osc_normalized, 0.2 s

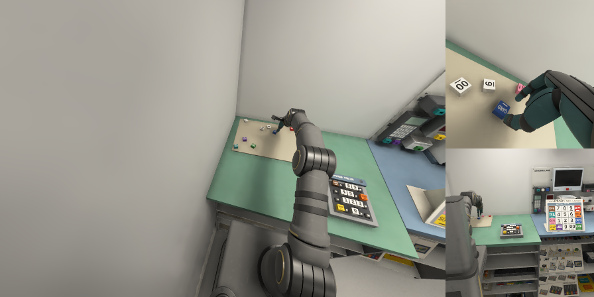R 717 31 50, 5 21 -98, 97 -24 0, 16, tips 13 20 104, 13 59 105, 5 36 62. Base. Camera 15 179 638, 62 17 -77, 26 -97 0

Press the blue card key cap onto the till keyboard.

[0.011, 0.033, -0.047, 0.000, 0.000, 0.000, 0.53, -0.001, -0.020, 0.000, 0.001, 0.024, 0.000, 0.000, 0.000, 0.000, 0.000, 0.000, 0.000]
